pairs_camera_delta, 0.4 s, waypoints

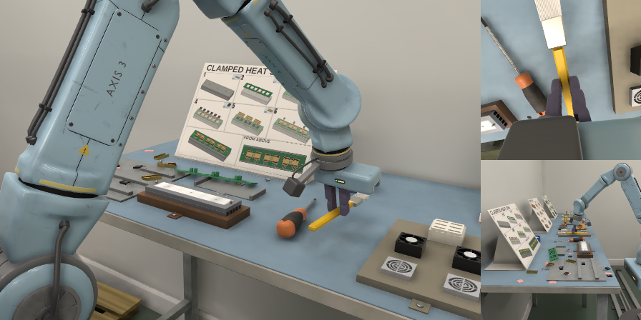R 168 81 741, 16 87 46, 76 19 -62, 13. Base. Camera 335, 2 -96 -28

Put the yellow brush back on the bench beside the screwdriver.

position x=+0 y=+36 z=+11 rotation rx=+0.0 ry=-0.1 rz=+0.0 grip=+11 | base forward=+0 left=+0 turn_left=+0.0
